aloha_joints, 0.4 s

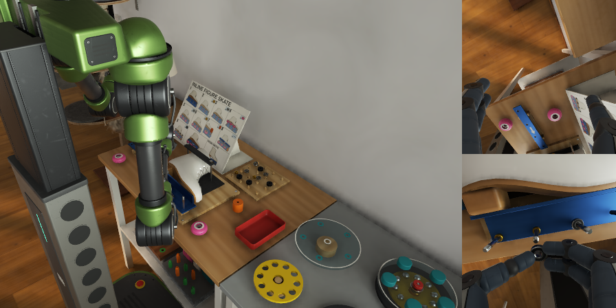R joints -50 -17 132 19 -79 153, 256 42 117, 0 -1 -100, -17 -98 1, 9, tips 0 -13 129, 12 13 131, -12 13 131. L joints 42 30 92 41 -107 121, 534 539 223, 0 -1 -100, 82 -57 0, 126, tips 0 75 145, 12 -74 147, -12 -74 147. Torso joints 660. Base. Camera -333 -908 960, 60 57 -56, 71 -71 3
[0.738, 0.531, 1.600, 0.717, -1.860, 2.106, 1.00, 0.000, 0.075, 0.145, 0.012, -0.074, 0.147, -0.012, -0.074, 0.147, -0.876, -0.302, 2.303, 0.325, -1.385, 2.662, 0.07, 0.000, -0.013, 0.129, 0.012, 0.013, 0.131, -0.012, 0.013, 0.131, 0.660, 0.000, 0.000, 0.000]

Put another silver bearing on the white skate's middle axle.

[0.738, 0.531, 1.600, 0.717, -1.860, 2.106, 1.00, 0.000, 0.075, 0.145, 0.012, -0.074, 0.147, -0.012, -0.074, 0.147, -0.869, -0.302, 2.289, 0.335, -1.370, 2.650, 0.00, 0.000, -0.003, 0.123, 0.012, 0.006, 0.127, -0.012, 0.004, 0.126, 0.660, 0.000, 0.000, 0.000]
